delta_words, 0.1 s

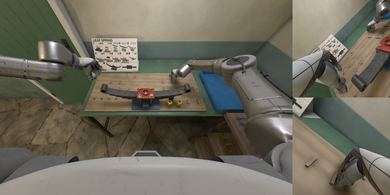R 250 669 672, 0 100 4, -4 -4 100, 5, tips 17 36 122, 19 66 123, 7 47 71, -11 44 63. L -300 413 444, 0 100 0, -34 0 -94, 11, tips 16 -31 122, 18 -71 123, 7 -47 80, -11 -43 71. Base. Head 0 55. Camera 692, 0 82 57, 100 0 0

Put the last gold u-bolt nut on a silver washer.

R up 17 near 1 close 5t501510497i501491496m500500498r500500498 L right 0 open 1t500500500i500501500m500500500r500500500 B500500500
